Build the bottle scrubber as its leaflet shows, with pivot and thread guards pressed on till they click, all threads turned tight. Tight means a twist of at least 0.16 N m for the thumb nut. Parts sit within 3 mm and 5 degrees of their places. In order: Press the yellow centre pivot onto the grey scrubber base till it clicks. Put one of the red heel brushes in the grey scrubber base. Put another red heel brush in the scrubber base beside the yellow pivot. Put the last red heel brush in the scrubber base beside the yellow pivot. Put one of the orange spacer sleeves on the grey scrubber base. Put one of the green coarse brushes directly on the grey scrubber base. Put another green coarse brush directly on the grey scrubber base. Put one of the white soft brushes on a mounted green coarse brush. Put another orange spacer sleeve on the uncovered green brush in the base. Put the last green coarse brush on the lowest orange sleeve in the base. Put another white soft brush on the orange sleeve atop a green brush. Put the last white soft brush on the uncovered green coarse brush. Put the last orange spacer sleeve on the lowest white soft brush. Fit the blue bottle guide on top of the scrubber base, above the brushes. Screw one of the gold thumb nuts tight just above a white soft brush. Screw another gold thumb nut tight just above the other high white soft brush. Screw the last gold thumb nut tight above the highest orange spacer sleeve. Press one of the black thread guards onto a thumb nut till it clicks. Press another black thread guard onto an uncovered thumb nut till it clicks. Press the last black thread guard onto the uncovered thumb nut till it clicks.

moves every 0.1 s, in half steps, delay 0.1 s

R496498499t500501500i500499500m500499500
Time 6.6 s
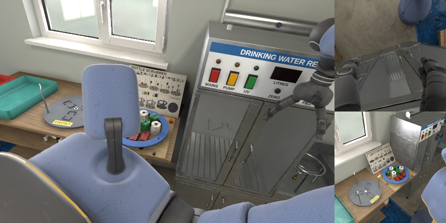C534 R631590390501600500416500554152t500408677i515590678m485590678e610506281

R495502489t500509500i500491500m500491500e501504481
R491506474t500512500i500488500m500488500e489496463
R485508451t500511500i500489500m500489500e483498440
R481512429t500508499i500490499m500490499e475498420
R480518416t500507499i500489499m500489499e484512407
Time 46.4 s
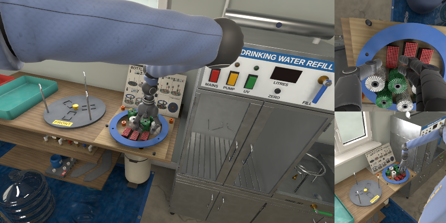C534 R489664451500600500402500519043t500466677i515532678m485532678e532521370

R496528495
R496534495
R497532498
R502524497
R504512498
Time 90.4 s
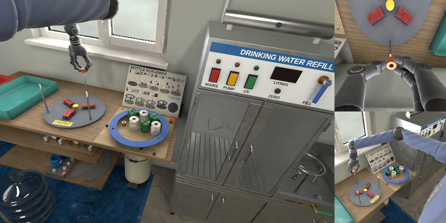C534 R373623544501597523402497519015t500481676i515517678m485519678e440514445

R497508498
R497508498
R498506496
hold
R498500499
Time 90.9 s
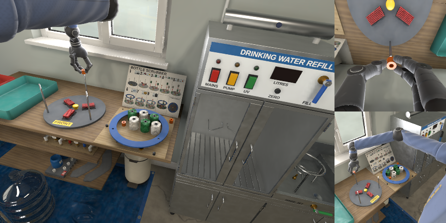C534 R373625544501597523402497519015t500481676i515517678m485519678e440515445

hold
hold
R498512496503500499500
R498530496508500498500
R498550496512500496500
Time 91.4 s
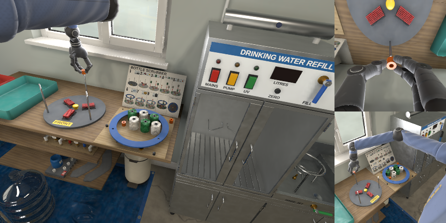C534 R373628544502597524402497519015t500481676i515517678m485519678e441517445

R498564496514500497500
R498572496513500499500e505538496
R497572498510500500500
R497570498t500508497i500495498
R497572498t500506498i500496499m500494498
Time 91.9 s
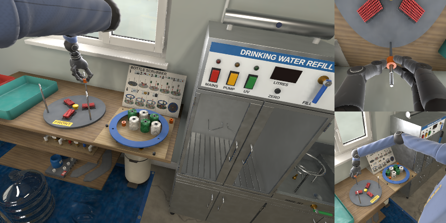C534 R373646544504594533402497519015t500481676i515517678m485519678e441528444

R497572498
R498572499i500497499
R497570498e481542497
R497568498e477534499
R497556498i500496499e483532496
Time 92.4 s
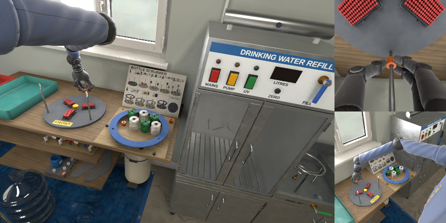C534 R373666544504594533402497519015t500481677i515517678m485519678e436540443

R498538499
R498520499t500503499i500498499m500497499
Rt500499500i500501500m500501500
Rt500498500i500502500m500502500
R498500499t500497500i500503500m500503500
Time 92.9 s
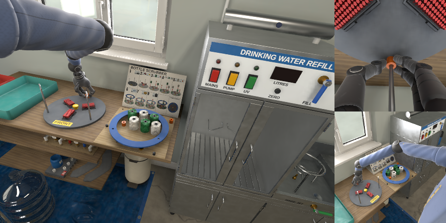C534 R373673544504594534402497519017t500479677i515517678m485520678e434543443

Rt500496500i500504500m500504500
Rt500493500i500508500m500506500
Rt500495500m500504500
hold
hold
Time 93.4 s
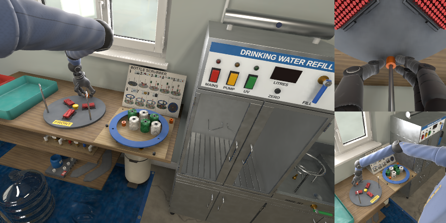C534 R373673544504594534402497519031t500472677i515525678m485526678e434543443

hold
hold
R498480492
R497456486
R496430481
R496412478t500496500i500504501m500504500e532448502
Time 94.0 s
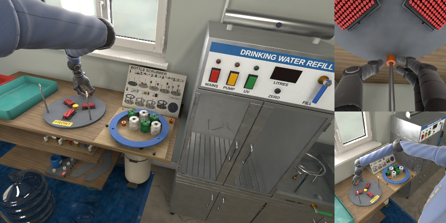C534 R373666542504594534402497519032t500472677i515527678m485526678e440538443

R497400486t500488500i500512501m500513500e525436505
R498398492t500486500i500514500m500515500e518438505
R498398496e514440505
R498400499
R501400498
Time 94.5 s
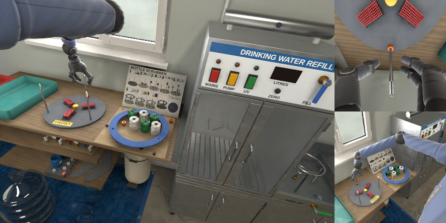C534 R373639540503594535402496519059t500458677i515540678m485541678e447521443

R508398496498502499500i500501500
R526408484499504497500
R544422474501506498500e548450486
R566458463501508498500
R579494455502510497500
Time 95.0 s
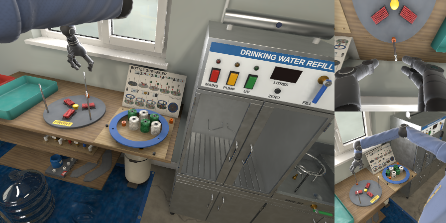C534 R381614536505593536403497522061t500458677i515541678m485542678e460508439

R583522452504510498500
R582534454504508498500
R579540455502508497500e564514466
R577542453502510497500e560514465
R579542455504510498500e563518461
